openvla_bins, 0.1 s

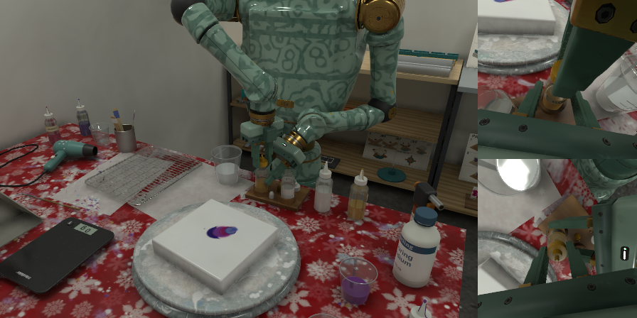R 65 6 1058, 2 88 47, 85 -27 46, 29. L 69 50 1086, -68 72 -9, -52 -40 76, 46. Base. Camera 623, -2 -88 -47

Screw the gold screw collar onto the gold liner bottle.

128 129 129 128 128 128 3 128 128 128 128 128 128 106 128 128 128
